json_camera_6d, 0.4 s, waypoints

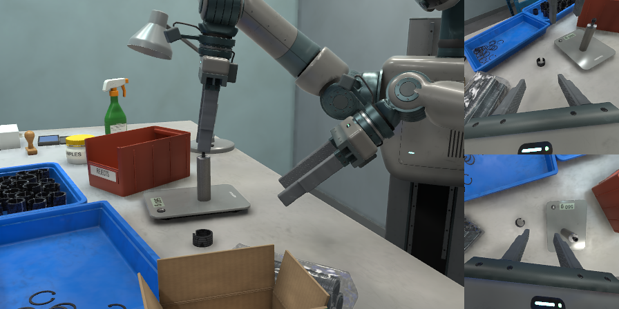R -56 -26 916, -14 96 24, -10 -26 96, 60. L 98 61 830, -76 60 24, 12 -25 96, 80. Camera 379, 0 -97 -25
{"right": {"position": [-0.056, -0.026, 0.916], "rotation": [-0.985, -0.110, -0.136, -0.104, -0.259, 0.960], "gripper": 0.060}, "left": {"position": [0.098, 0.061, 0.830], "rotation": [-0.641, -0.758, -0.116, 0.115, -0.245, 0.963], "gripper": 0.080}}

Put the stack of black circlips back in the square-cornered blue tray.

{"right": {"position": [-0.056, 0.046, 0.855], "rotation": [-0.941, -0.058, -0.334, -0.312, -0.239, 0.919], "gripper": 0.060}, "left": {"position": [0.099, 0.060, 0.830], "rotation": [-0.639, -0.760, -0.122, 0.109, -0.246, 0.963], "gripper": 0.080}}
